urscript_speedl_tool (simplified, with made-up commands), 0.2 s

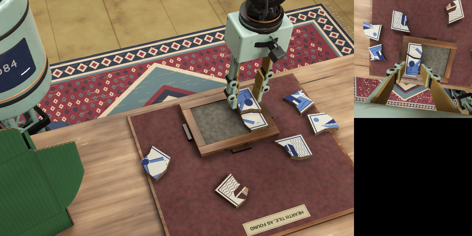R 171 828 711, -1 100 0, -95 -1 -32, 54. Camera 900, 0 79 61, 100 0 0

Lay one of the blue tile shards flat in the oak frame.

speedl(in_tool([0.009, 0.003, 0.020, 0.00, 0.00, 0.00]), a=5)
rq_move(189)
